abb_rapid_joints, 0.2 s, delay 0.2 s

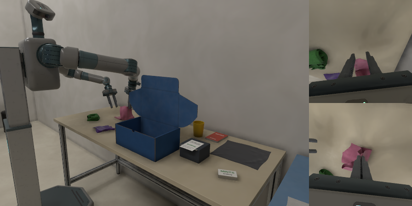R joints 81 15 -103 72 95 -64 48, 679 -4 103, -3 20 -98, 14 -97 -21, 3. L joints 63 45 -81 80 103 -60 -66, 650 221 70, 0 -53 -85, 100 0 0, 39. Torso joints 811. Base. Camera -204 -1446 528, 61 76 -23, 78 -62 0
T_ROB_R: MoveAbsJ [81.5,14.6,-102.6,71.9,95.0,-64.4,47.6], vmax, fine, tool0;
T_ROB_R: g_MoveTo 2.6;
T_ROB_L: MoveAbsJ [62.9,45.1,-81.3,79.9,102.6,-59.6,-66.0], vmax, fine, tool0;
T_ROB_L: g_MoveTo 38.6;
Set_torso [811.3];
Set_base [0.0,0.0,0.0];

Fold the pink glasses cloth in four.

T_ROB_R: MoveAbsJ [78.1,13.3,-103.8,68.3,93.7,-61.6,45.7], vmax, fine, tool0;
T_ROB_R: g_MoveTo 1.3;
T_ROB_L: MoveAbsJ [59.7,42.9,-81.8,75.5,102.6,-57.1,-69.8], vmax, fine, tool0;
Set_torso [854.0];
